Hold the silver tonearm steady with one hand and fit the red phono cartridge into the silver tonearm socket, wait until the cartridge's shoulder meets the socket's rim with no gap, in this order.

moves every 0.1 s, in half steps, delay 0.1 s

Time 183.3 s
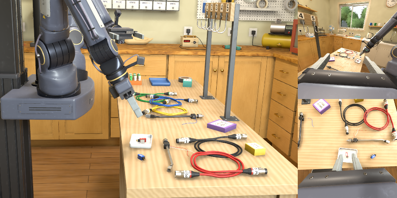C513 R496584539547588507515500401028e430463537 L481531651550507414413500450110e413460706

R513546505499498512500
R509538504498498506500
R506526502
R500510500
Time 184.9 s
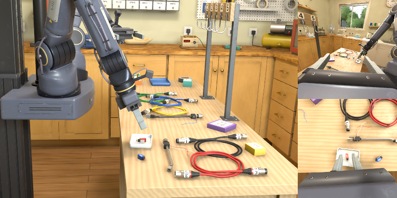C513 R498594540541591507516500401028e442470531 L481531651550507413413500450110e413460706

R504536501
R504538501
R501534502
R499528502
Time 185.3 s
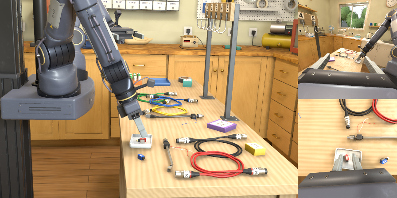C513 R499602540540591507516500401028e445477523 L481531651550507413413500450110e413460706

R500520500
R500510500
R498504501
R498500501
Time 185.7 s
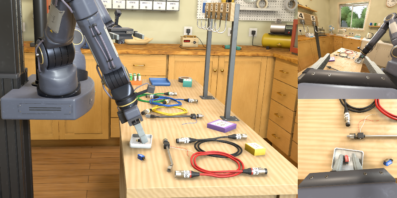C513 R500606540540591506516500401028e446483517 L482531651550507413413500450110e413460706

hold
hold
R498498499500500500472
hold
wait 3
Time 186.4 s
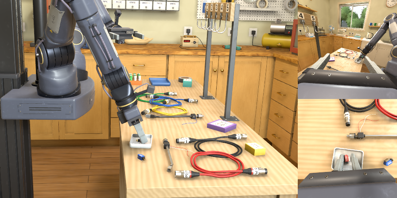C513 R499606540540591507516500401015e446483517 L481531651550507413413500450110e413460706

hold
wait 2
R498486499 L501500488500500500460
R499470496 L507500473500500500460
R501454480502502499500 L514502454502502501460
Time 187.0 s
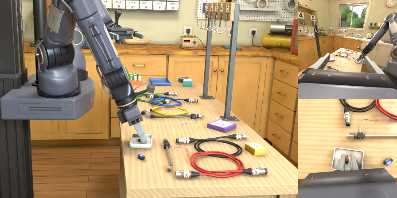C513 R499605540540591507516500401014e446482518 L482531650550507414413500450110e413460706

R503444466505504497500 L519508437504502501500
R506442452510512492500 L523514421506502502460
R508450444516522488500 L527518412508504502460
R509462442521526485500 L528522408510506503460
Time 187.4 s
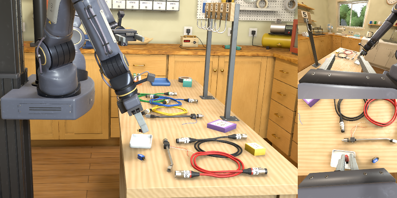C513 R500594533543590508511504401014e441471529 L486533637548510413412501452070e422461708

R510468445521528483500 L526528408510508503472
R509474449521528483500 L524530409512508503500
R509476451521526485500 L525532411514508504500
R508480453521526485500 L525534411514508504500
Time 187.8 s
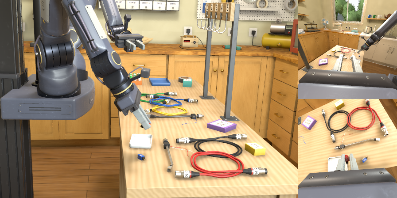C513 R503587521556582512492519402014e433471526 L492539616543517411410502457028e442465706

R506482454521528485500 L525536411514508504500
R506482454521528483500 L526538410514510504500
R506484454521528483500 L525538411515510504500
R508486454521528483500 L526540416515510504500
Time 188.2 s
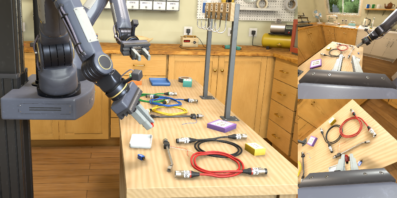C513 R504583510567573511476536410014e431473523 L498547596536528411407504464028e459471695

R507486456521528483500 L526542416515510504500
R507486456521528483500 L527544414515510506500
R505488456521526485500 L526544418515510506500
R505488456521528485500 L526546418515510504500
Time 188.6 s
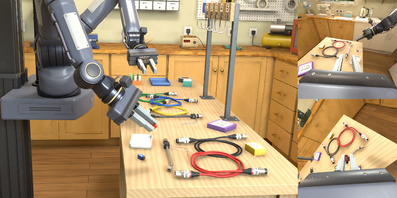C513 R506581500578562507464554424014e429476519 L504557577527539412404504472028e471478681

R505488458521528485500 L526546418515510504500
R505490456521528483500 L524548417515510504500
R505490458521526483500 L525548422515510504500
R503490455521528483500 L527550420515510504500e564632469
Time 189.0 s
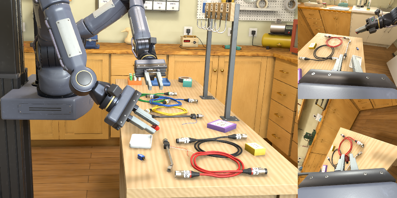C513 R508579490585552499457569442014e428480515 L509567558518550415402503480028e483492670

R505492458521528485500 L530550423514508504500e542622449
R503494455521528485500 L522550423514510504500
R503494455521528485500 L524554426514508504500
R503494457521528483500 L523556427512508503500
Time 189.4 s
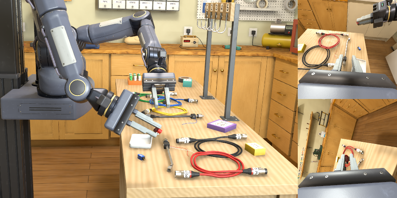C513 R509578480590542488456582464014e427484511 L514579540510560421401501488028e493520660

R501496457521528483500 L520556433510506501500
R501500457521528485500 L516550448506504500500
R502500459521526485500 L510542461502502501500
R502502469516520488500 L507532479
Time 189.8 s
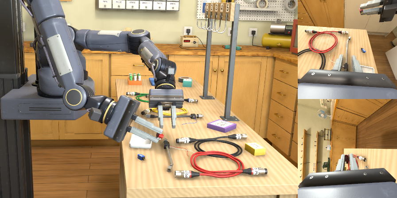C513 R510578470591534475462592487014e427488507 L518591526505566425400500494028e490537643

R499504481510514492500 L503520488501500498500
R498502491505508497500 L501508496
hold
hold
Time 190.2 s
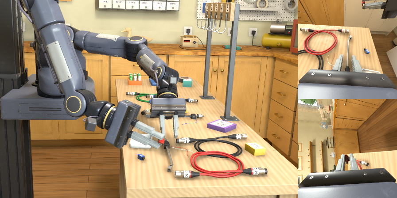C513 R510579465589531467467594499014e427491505 L519596522504567426400500494028e487542637

hold
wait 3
R499496504 L497494503
hold
hold
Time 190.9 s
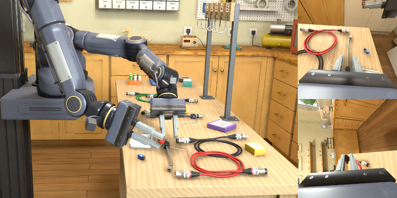C513 R510579465589531467467594499014e427491505 L519596522505567426400500494028e488542638

hold
L495506495
L495518486499498502500
L494530484
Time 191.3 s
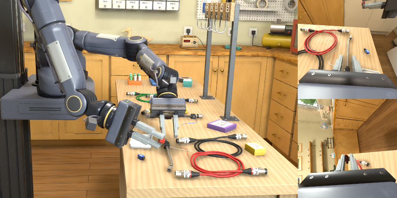C513 R510578465589531467467594499014e427491505 L519596522505567426400500494028e487542637

L495536486
L496532491
L497526497
L499518502
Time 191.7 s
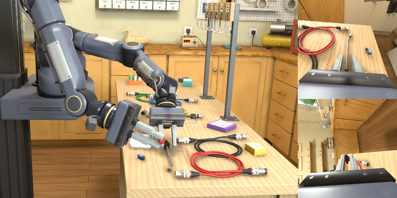C513 R510578465589531467467594499014e427491505 L518604518504567426400499493028e484548632

L499510502
L498504501
hold
hold
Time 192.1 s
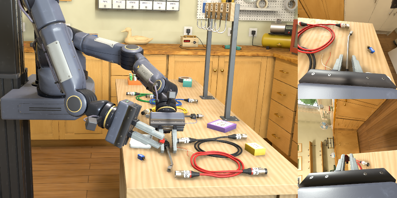C513 R510578465589531467467594499014e427491505 L518607518505567426400499493028e483550631

hold
L498498501500500500472
hold
hold
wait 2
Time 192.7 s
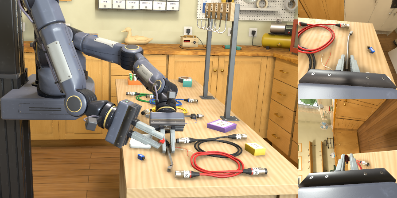C513 R510578465589531467467594499014e427491505 L518607518505567426400499493010e483550631

hold
hold
hold
L498486501
L498470501
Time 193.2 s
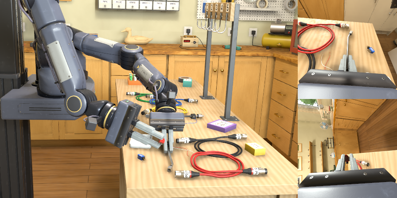C513 R510578465589531467467594499014e427491505 L518607518505567426400499493006e483550631

L497448503
L495430503
L491414502499496502500
L485406500500492506500
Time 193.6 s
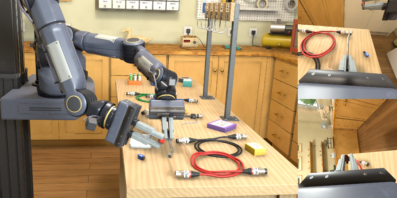C513 R510578465589531467467594499014e427491505 L518595518505567426400499493006e485543633

R497496505 L480412499501484513500e498426501
R497496510 L474430497501478519500
R496496515 L468450498500474523500
R496496522499500498500 L468470498501474521500
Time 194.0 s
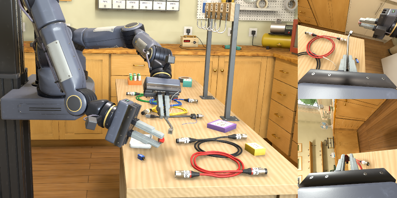C513 R510578466589531467467594499014e427491506 L513578517508568427403488479006e485528635

R496496530 L462482496501474521500
R497496534 L457490497501476521500
R495496534 L452494496501478519500
R494496530 L452498496502484515500
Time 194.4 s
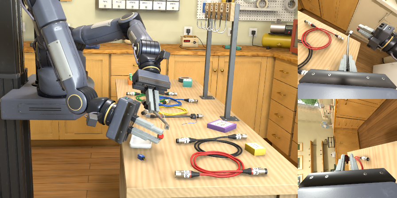C513 R510578472590530467468595498014e427489507 L505575516510570429412474461006e483518633

R495496526 L458500495500490508500
R499496520 L473500499
R498496514
R497496510
